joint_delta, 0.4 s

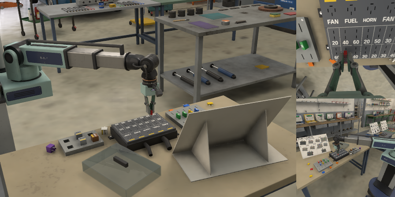R joints 53 92 130 130 0 -92 38, 484 -574 94, 0 0 -100, -100 2 0, 8. Torso joints 601. Base. Camera -210 -1816 812, 44 79 -42, 87 -49 -2

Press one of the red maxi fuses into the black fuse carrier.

R501496499500498503499493 B500500500
